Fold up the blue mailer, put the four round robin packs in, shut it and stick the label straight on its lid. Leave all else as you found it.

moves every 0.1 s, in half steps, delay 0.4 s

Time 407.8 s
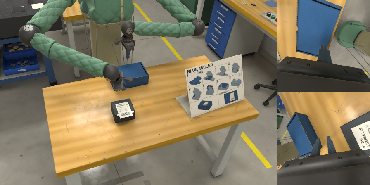C543 R488767542535582546503548412023e356695568 L490756608500600499461501592000e605719655

R488496459526522488500e511540504
R490496459526522486500e513540504
R490498459526522486500
R489496457526522488500
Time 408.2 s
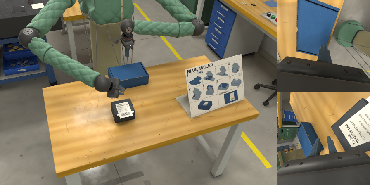C543 R485767531552565554493567426027e354701570 L490755608500600499462501592000e605719654

R489498457526522488500
R489496457526522488503e522552509
R489496457526524488500e520562513
R489496457528524488500e526566512
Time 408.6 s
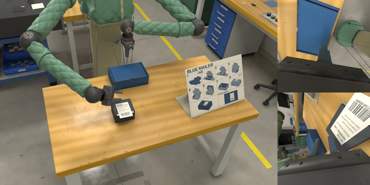C543 R483767521567549556489581442027e353708572 L490755608500600499462501592000e605719654

R489496455528522486500e532568513
R489496455526522486500e533566515
R487496453526522488500e535564515
R487496455526522488500e537560515
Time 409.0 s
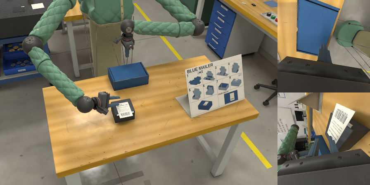C543 R480767511580531552489592462030e354718575 L490755608500600499462501592000e605719654

R489496455526522486500e541556514
R487496455526522486500e541554514
R492496463523520488500e540548512
R491496469517516493500e540544510
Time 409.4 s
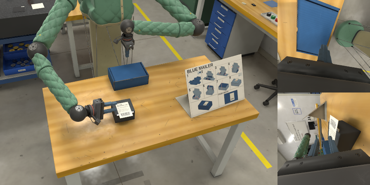C543 R478766502589515544493598481030e357731580 L490755608500600499462501592000e605719654

R495494483510510497500e537532506
R499496494506504497500e533520503
hold
hold
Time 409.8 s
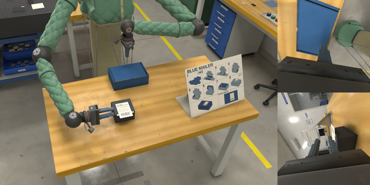C543 R475766492595501532499600499030e360740583 L490755608500600499462501592000e605719654

hold
hold
hold
R510524502e551526500
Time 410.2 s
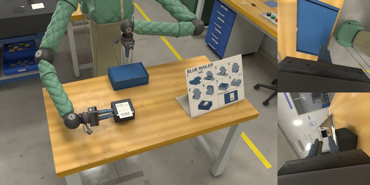C543 R475766492595499531500600500030e362743585 L490755608500600499462501592000e605719654

R523550503498502500496e574548507
R542556510e585554513
R551536515500500500493e578538506
R549516517
R539502514
R520496509
